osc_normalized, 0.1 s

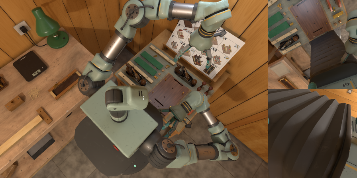R 166 -140 247, -93 21 -31, -26 24 94, 142, tips 0 -82 147, 71 41 147, -71 41 147. L 451 -41 498, 0 0 -100, 0 -100 0, 142, tips 0 82 147, 71 -41 147, -71 -41 147. Base. Camera -53 -159 1153, 28 27 -92, 70 -72 0

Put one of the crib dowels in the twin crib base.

[0.069, -0.005, -0.101, -0.125, -0.159, -0.055, -1.00, 0.000, 0.000, 0.000, 0.000, 0.000, 0.000, 0.000, 0.000, 0.000, 0.000, 0.000, 0.000, 0.000, 0.000, 0.000, -1.00, 0.000, 0.000, 0.000, 0.000, 0.000, 0.000, 0.000, 0.000, 0.000, 0.000, 0.000, 0.000]
